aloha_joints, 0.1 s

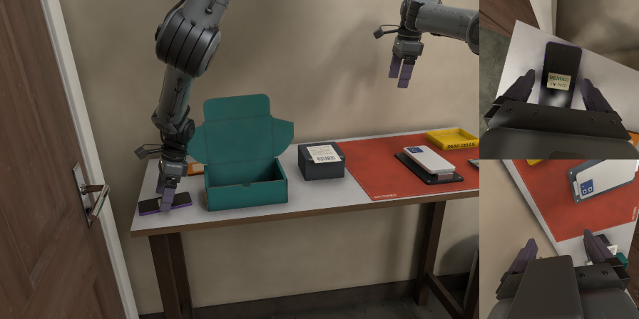R joints 14 -8 -14 83 17 -94 86, 513 -93 241, 4 12 -99, -100 -4 -5, 94. L joints -25 29 12 68 -21 -52 -53, 149 597 23, -13 31 -94, 92 40 0, 90. Torso joints 751. Base. Camera -739 235 565, 89 14 -43, 12 -99 -7
[-0.438, 0.506, 0.216, 1.179, -0.364, -0.899, -0.918, 0.96, 0.248, -0.147, -0.238, 1.442, 0.299, -1.648, 1.497, 1.00, 0.751, 0.000, 0.000, 0.000]

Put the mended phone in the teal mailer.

[-0.425, 0.507, 0.198, 1.151, -0.347, -0.882, -0.924, 0.96, 0.248, -0.148, -0.238, 1.442, 0.299, -1.648, 1.497, 1.00, 0.752, 0.000, 0.000, 0.000]
